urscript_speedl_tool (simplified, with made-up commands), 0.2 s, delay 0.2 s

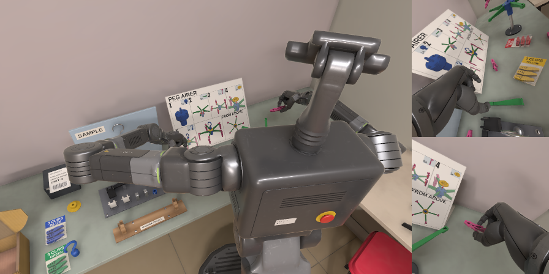R 383 726 996, -30 94 19, -26 -27 93, 8, tips 16 30 124, 16 63 126, 7 44 67, -10 42 59, -22 41 54. L -107 816 771, 14 99 -1, -60 8 -79, 37, tips 15 -11 124, 15 -83 126, 6 -43 74, -10 -40 66, -21 -39 60. Base. Camera 1709, 1 68 73, 100 -1 0

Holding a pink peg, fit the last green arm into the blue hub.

right: speedl(in_tool([0.000, 0.000, 0.000, 0.00, 0.00, 0.00]), a=5)
right: rq_move(255)
right: set_thumb([0.000, 0.000, 0.000])
right: set_index([0.000, 0.000, 0.000])
right: set_middle([0.000, 0.000, 0.000])
right: set_ring([0.000, 0.000, 0.000])
right: set_little([0.000, 0.000, 0.000])
left: speedl(in_tool([-0.032, 0.037, 0.091, -0.17, -0.17, 0.14]), a=5)
left: rq_move(217)
left: set_thumb([0.000, -0.009, 0.000])
left: set_index([0.000, 0.021, 0.000])
left: set_middle([0.000, 0.000, 0.000])
left: set_ring([0.000, 0.000, 0.000])
left: set_little([0.000, 0.000, 0.000])
set_base([0.000, 0.000, 0.00])
